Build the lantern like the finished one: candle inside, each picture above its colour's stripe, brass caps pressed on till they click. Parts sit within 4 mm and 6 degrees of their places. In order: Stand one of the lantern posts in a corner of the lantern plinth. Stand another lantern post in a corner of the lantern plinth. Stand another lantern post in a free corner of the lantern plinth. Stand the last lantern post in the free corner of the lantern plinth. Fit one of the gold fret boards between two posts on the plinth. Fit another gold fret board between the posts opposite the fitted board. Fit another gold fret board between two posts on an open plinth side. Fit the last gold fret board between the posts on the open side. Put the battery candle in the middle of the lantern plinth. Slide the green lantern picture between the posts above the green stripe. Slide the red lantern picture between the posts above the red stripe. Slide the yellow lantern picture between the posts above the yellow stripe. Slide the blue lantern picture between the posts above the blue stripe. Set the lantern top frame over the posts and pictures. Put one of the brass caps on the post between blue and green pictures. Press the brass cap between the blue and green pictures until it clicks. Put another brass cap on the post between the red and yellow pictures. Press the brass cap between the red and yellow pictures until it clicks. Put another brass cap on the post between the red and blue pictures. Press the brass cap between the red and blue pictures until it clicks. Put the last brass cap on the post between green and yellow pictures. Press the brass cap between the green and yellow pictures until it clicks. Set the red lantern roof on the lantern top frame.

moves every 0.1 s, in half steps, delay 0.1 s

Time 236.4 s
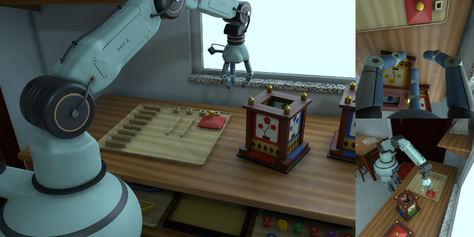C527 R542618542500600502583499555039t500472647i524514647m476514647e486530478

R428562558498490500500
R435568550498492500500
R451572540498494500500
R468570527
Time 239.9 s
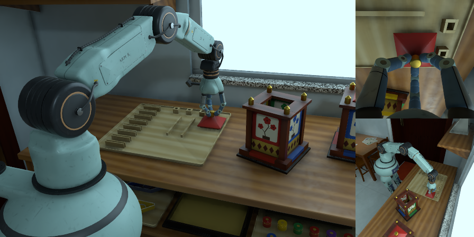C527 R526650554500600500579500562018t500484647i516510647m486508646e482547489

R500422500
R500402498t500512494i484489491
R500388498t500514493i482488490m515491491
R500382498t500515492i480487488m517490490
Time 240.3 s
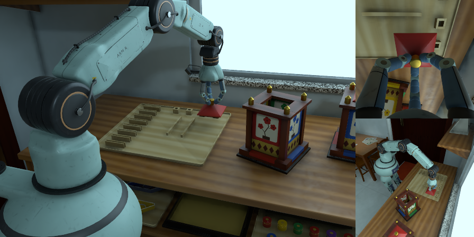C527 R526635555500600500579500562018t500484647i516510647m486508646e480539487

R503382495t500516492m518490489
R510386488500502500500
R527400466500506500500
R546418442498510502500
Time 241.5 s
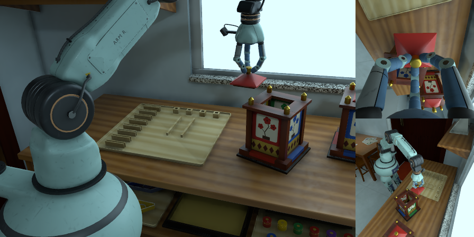C527 R556595518499600501590500543017t500485647i516510647m486508646e490518464

R567506419498514500500
R558516428500512500500
R539526454500508498500
R520530475
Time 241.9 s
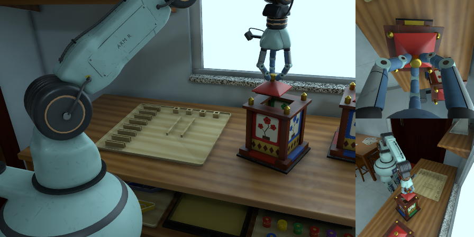C527 R571597501498600501594501533017t500485647i516510647m486508646e498520456

R507520491
hold
hold
R496502501502502500500
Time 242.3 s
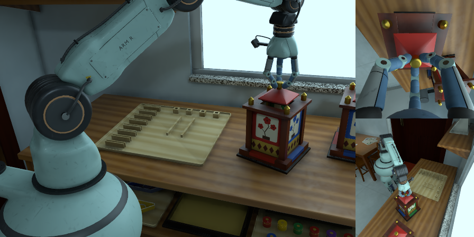C527 R574601497499600500595501532017t500485647i516510647m486508646e499522455

R494506499504504499500
R494508499
R498508500
R500508502
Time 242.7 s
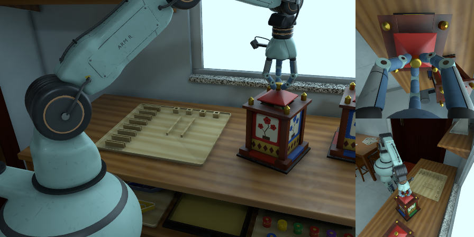C527 R573602497500600502595500530017t500485647i516510647m486508646e499520455

R500508500
R500508500
R500508500
R500508500
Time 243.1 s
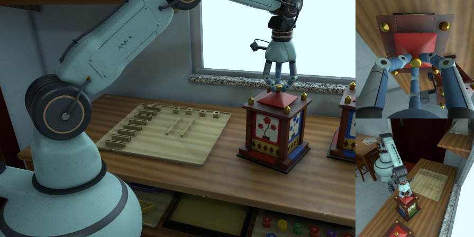C527 R573604497500600502595500530017t500485647i516510647m486508646e499521455

R500506500
R500504500
hold
hold
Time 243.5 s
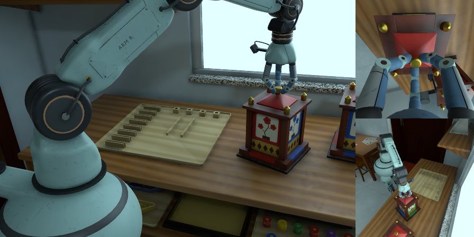C527 R573606497500600502595500530019t500483647i517510647m485509646e499521455

Rt500508496i490493495m509495495
Rt500500499i499500500m501500500
Rt500498500i502501500m498501500
Rt500496500i503502500m497502500
Rt500489500i508505499m491505500
Rt500483500i514508499m485508500
Rt500487500i510505500m489506501
Rt500494500
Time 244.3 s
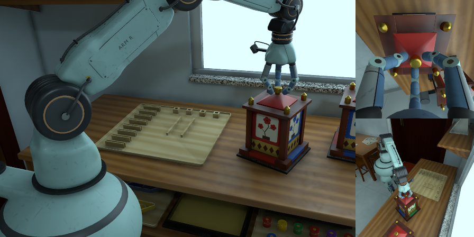C527 R573606497500600502595500530037t500473647i523514647m478513646e499521455

Ri501500500m498501500
hold
R500486498
R500462498
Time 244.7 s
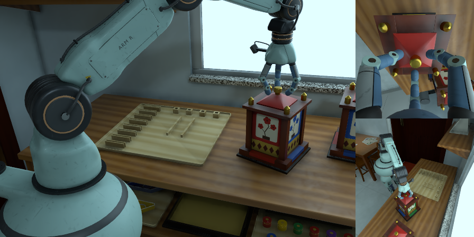C527 R573606497499600502595500530050t500467647i529517647m472516647e499521455

R490448477
R475452441
R462460413
R454464398
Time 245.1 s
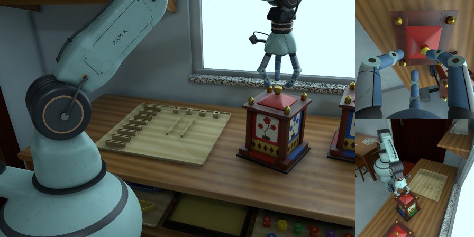C527 R570596489500600502595499530050t500467647i529517647m471517647e495514451

R456472399
R462478411
R469482428
R478486447
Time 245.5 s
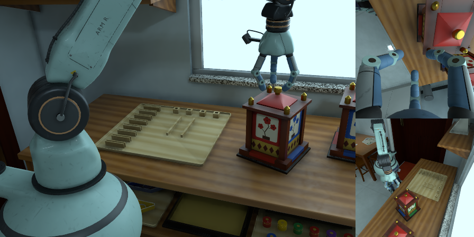C527 R561590468500600503595499530050t500467647i529517647m471517647e485499439

R487492468
hold
hold
R500500502
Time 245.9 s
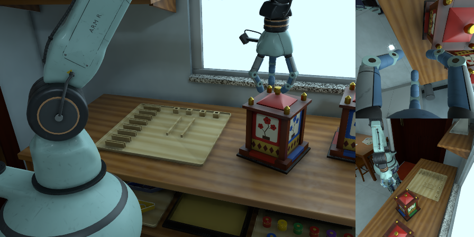C527 R558588463500600502595500530050t500467647i529517647m471517647e481495435

hold
hold
hold
hold
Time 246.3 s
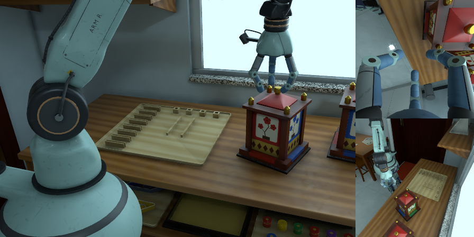C527 R558588463499600502595500530050t500467647i529517647m471517647e481495436

hold
hold
hold
hold
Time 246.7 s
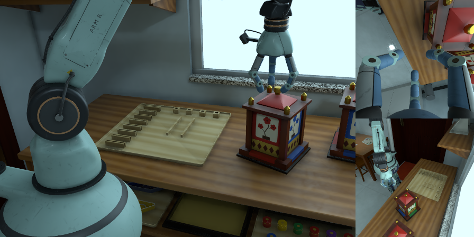C527 R558588463499600502595500530050t500467647i529517647m471517647e481495436

done
